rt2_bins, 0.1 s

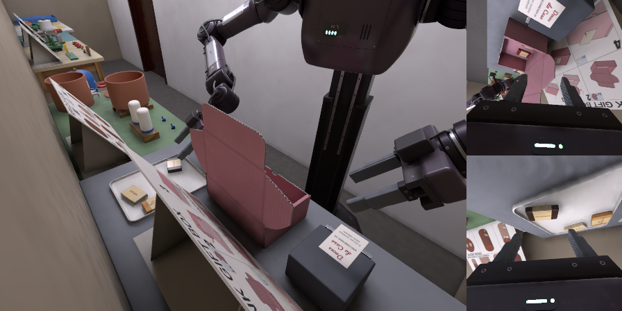R 478 -345 75, 58 -46 -67, 62 79 0, 85. L 560 169 238, 14 -68 -72, 98 21 0, 60. Base. Camera 900 181 510, -65 -49 -59, -59 81 -2

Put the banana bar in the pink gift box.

0 131 126 119 128 128 128 65 128 128 128 128 128 128 116 128 128 128
